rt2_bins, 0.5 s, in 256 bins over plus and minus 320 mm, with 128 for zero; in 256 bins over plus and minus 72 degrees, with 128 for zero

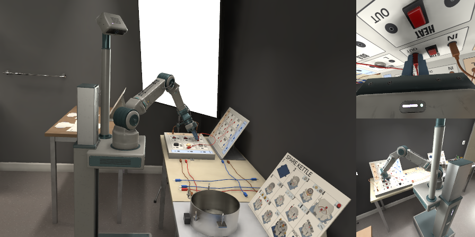R 542 433 61, 52 -18 -83, 33 94 0, 11. Base. Camera 170 -1601 683, 11 97 -23, 99 -9 7

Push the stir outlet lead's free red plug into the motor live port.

0 127 128 132 128 128 128 193 128 128 128
